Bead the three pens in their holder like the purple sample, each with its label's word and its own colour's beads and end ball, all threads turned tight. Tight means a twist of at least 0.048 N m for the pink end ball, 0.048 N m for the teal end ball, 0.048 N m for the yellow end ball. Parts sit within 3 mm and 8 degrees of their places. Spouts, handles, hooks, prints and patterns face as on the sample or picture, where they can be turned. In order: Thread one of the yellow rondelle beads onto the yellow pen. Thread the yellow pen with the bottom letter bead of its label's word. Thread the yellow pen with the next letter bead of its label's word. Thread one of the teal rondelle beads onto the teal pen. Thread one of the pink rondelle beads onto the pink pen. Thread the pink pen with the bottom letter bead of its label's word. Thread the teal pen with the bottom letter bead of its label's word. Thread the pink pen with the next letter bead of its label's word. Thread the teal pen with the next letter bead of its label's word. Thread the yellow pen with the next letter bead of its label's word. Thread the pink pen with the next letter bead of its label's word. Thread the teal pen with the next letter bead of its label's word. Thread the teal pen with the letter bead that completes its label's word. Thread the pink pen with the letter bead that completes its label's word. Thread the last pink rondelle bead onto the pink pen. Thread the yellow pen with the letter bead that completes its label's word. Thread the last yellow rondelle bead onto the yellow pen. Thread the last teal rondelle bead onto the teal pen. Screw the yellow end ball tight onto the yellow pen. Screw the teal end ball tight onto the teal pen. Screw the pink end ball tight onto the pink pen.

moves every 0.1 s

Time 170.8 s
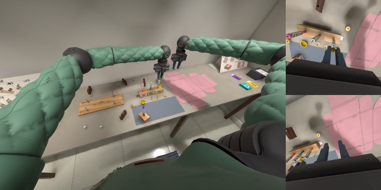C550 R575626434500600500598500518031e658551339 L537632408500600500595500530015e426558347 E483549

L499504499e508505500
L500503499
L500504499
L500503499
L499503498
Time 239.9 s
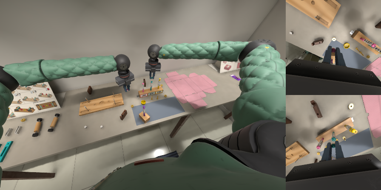C550 R521628403500600500600500499013e638554359 L474627367500600500581500559013e358561318 E483549

L500498499
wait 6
R499498498
hold
hold
hold
R499500499
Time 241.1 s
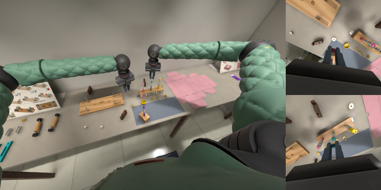C550 R520628403500600500600500499013e638554359 L474626367500600500581500559013e358561318 E483549

R499502499500501500500
R500503499
R500504499
R500504499
R500504499501500500500
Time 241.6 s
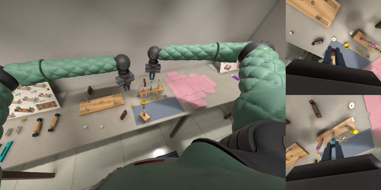C550 R521631403500600500600500498013e638555359 L474626367500600500581500559013e358561318 E483549

R500504499
R500504498
R499503498
R499503499
R500503499
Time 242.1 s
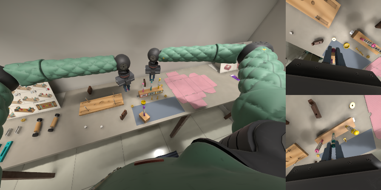C550 R521634403500600500600500498013e638556359 L474626367500600500581500559013e358561318 E483549

R500502498
hold
R499500499
R499501499
hold
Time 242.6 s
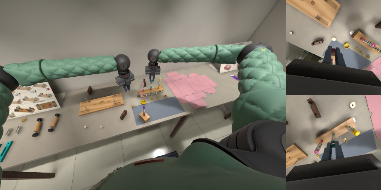C550 R521635403500600500600500498013e637557359 L474626367500600500581500559013e358561318 E483549

R500500499
R499500499
R499498499
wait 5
R500498498500504500500
R499498498500522500500
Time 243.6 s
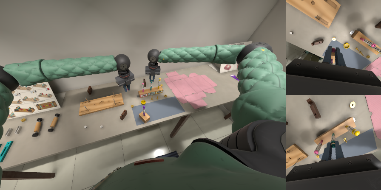C550 R521635403500600500600500496013e637557359 L474626367500600500581500559013e358561318 E483549

R499499499500541500500
R499499499500550500500e496504503
R499499498500552500500
R499498498501551500500
R499499498501550500500
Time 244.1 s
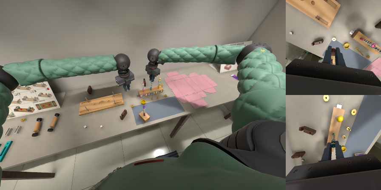C550 R521635403500600500560500420013e637558359 L474626367500600500581500559013e358561318 E483549

R499499498500552500500e495505503
R499499498500551500500
R499499499500551500500e496502503
R499499499500552500500
R499499499501551500500
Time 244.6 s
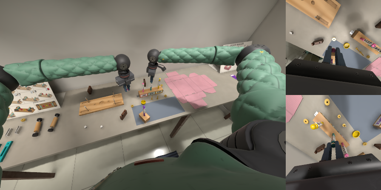C550 R521635403500600500467500406013e637560359 L474626367500600500581500559013e358561318 E483549

R499499499501551500500
R500499499500551500500e497505502
R500499499500552500500
R499499498501552500500
R499499498501550500500e495504503
